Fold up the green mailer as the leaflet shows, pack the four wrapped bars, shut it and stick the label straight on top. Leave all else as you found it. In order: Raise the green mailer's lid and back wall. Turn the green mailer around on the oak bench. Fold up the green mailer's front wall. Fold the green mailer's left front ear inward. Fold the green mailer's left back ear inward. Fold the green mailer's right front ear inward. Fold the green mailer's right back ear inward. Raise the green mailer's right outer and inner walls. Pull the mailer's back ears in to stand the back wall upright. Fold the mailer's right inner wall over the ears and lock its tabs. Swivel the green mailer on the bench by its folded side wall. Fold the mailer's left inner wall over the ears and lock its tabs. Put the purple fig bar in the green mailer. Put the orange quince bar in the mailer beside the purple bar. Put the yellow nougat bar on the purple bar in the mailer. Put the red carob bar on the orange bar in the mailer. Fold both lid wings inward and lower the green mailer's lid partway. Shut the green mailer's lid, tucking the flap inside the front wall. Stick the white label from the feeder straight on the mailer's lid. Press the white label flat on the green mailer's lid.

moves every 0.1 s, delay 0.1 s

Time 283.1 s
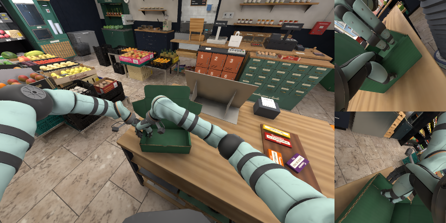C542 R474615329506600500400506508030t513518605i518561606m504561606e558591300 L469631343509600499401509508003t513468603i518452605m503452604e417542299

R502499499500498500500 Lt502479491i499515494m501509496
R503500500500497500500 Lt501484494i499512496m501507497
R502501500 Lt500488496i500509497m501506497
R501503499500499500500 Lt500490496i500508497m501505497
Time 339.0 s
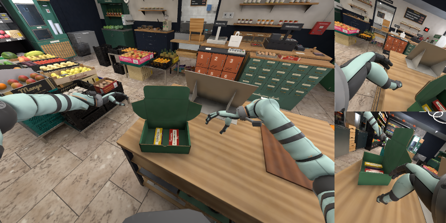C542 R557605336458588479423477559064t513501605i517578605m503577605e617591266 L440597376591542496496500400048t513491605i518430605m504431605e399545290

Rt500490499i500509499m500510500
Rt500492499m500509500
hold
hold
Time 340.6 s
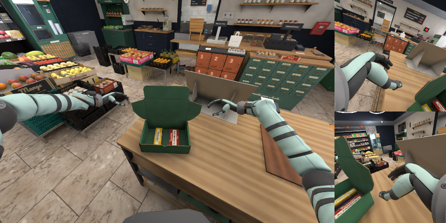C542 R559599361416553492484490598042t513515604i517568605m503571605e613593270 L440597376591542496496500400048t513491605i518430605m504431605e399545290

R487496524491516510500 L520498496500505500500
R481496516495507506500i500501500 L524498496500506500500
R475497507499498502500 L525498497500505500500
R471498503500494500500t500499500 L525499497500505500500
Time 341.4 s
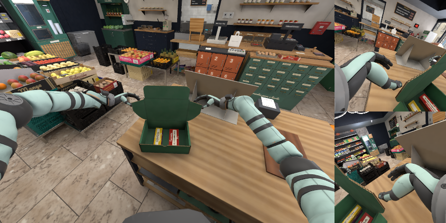C542 R542597369410542490489500599048t513509605i518570606m503570605e604593280 L457597373589542482481500402048t513491605i518430605m504431605e406545294

R495497478504495500500 L503497477504505500500
R493498477504494499500 L505498476505506500500
R490499478504493499500 L507498478504507500500
R487500480504493500500 L510500480504507500500
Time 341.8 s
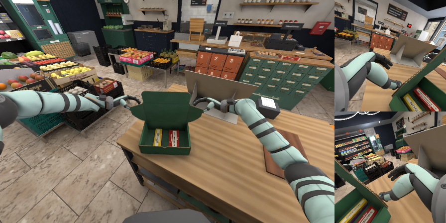C542 R540597360412544485480494598048t513509604i518570606m503570605e606595276 L459597363587544477472506404047t513491605i518430605m504431605e401542291

R486500483505493500500 L512500482504507500500
R484500486504492499500 L514500484503508500500
R483500488502491499500 L516499486503509501500
R482499491502492499500t500499500 L517500489503508501500t500501499
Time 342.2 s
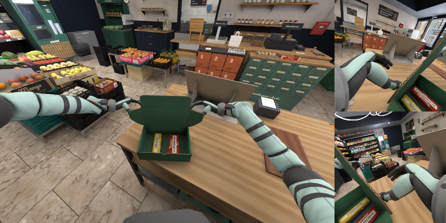C542 R533598353414546477469489594048t513509604i518570606m503570605e606598275 L465597356584546470461510408047t513491605i518430605m504431605e400541290

R482499495503493499500 L517499493502507500500
R484499496503493499500 L516499494503507501500
R486499496503494499500 L514499495504506501500
R491499497503496499500 L508499496503504500500t500502500
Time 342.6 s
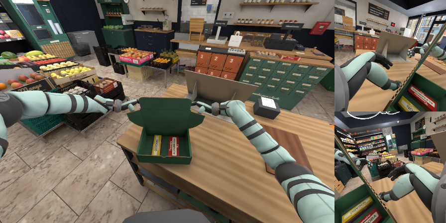C542 R526598351418548470459486590048t513509604i518570606m503570605e602599278 L472598353579548463451514414047t513491604i518430605m504431605e403542292

hold
Lt500502501
L500498499
hold
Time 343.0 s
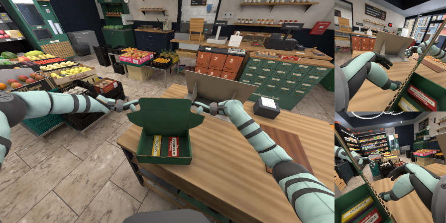C542 R525598351419549469456484589048t513509604i518570606m503570605e600599279 L473598353579549462449515415048t513491604i518430605m504431605e405542293

hold
R500498498t500498500
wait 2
R516496505t500502500i500498500m500497500 L484496506t500498500i500503500m500503500
R533494510502499500500t500505500i500495500m500495500 L467494513502501500500t500496500i500505500m500505500
R536491508510494498500m500495500 L464491512510506501500
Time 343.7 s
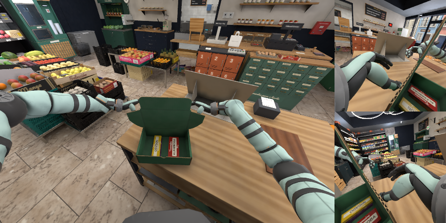C542 R528598352419549469457484589048t512509605i518569606m503569605e601598279 L471597354579549462449515415048t513492605i518431605m504431605e405542293

R534488504518489496500t500501500i500499500m500499500 L466489508519511502500t500496500i500503500
R533485501524486495500t501510499i500494499m500496499 L467486505524514502500i500502500
R531484498526484495500t500501500i500499500m500499500 L468485502526516502500t501486498i499509499m500505499
R527485495527483495500t500507499i500494499m500497499 L471484498528517502500t500499500i500501500m500501500
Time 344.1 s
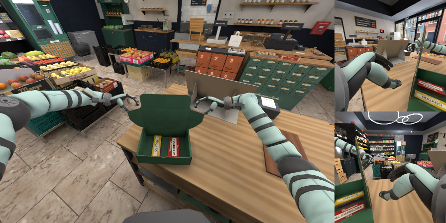C542 R543594355426560472444466575039t513514604i518565605m503565605e603594281 L455594359572560465437534430039t513488605i518436605m504436605e404547293

R523486492527483495500t500497500i500501500m500501500 L475486495528517503500t500501500i500499500m500499500
R514489491527483494500t500498500 L484489492527517503500t499504500
R506492491528483494500 L494492490527517502500t500502500
R501494490527483495500 L498494490528517502500i500499500
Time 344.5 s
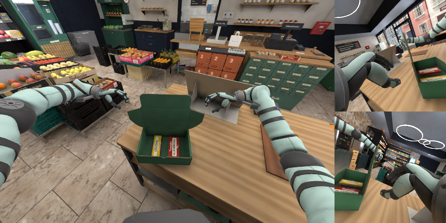C542 R554589353437576483425447540034t513516604i518562605m503564605e604590284 L444589358561576477422553467036t513485604i518437605m504436605e405549294

R499495490527483495500i500501500 L500494489528517502500
R499495490527483494500 L500495488527517503500e498488498
R498495489527484494500 L501495488527517503500e497487497
R497496488527484495500 L502495487527517502500e494487494
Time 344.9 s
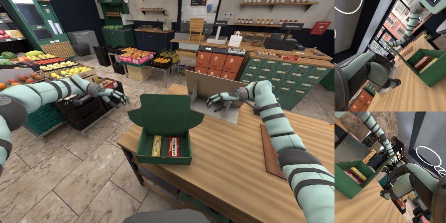C542 R554587349445584502416445496037t513515604i518564605m503565605e603589285 L443587355555584496417555511037t513486604i518436605m504436605e403544292

R497496487526483495500 L502496486527516502500
R496496487526483495500 L502496487527516502500
R496496487527484495500 L502496487528517503500
R497497487527484495500e495507499 L501497487528517503500
